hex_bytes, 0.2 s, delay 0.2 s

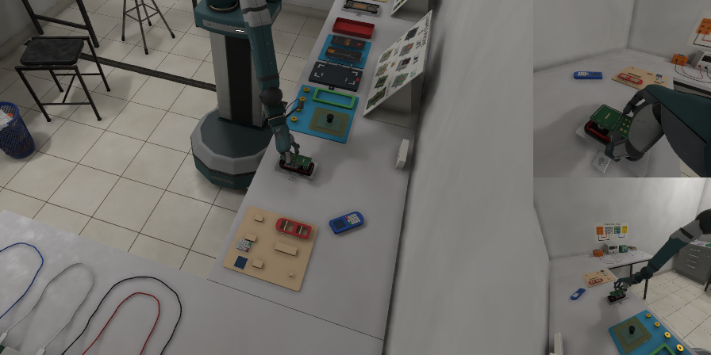R 117 1036 861, 51 85 -15, -22 -3 -97, 25, tips 17 19 107, 17 73 108, 6 45 67. Base. Camera 1863, 1 80 60, 100 -1 0

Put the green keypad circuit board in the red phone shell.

7DE7FC841800800800E80800800800800800800800800800800800800
